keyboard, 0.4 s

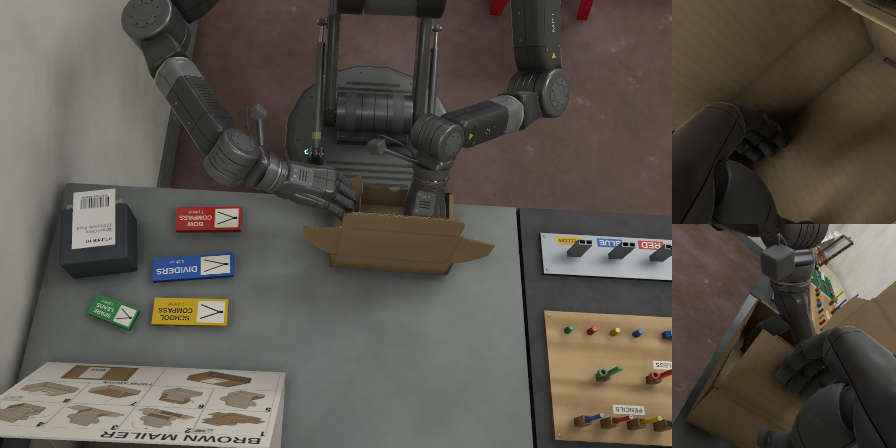R 20 1061 526, 30 95 -2, 95 -31 -8, 40, tips 15 18 124, 21 73 125, 3 73 125, -12 76 122, -28 78 109. L 171 1153 497, 0 100 -1, 14 1 99, 70, tips 14 -4 124, 21 -89 125, 4 -88 125, -12 -90 122, -27 -91 108. Base. Camera 1920, 3 91 41, 100 -3 0

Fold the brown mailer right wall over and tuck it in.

R> d21 f22 s1 j1 z3 middle 1 1 1 L> x2
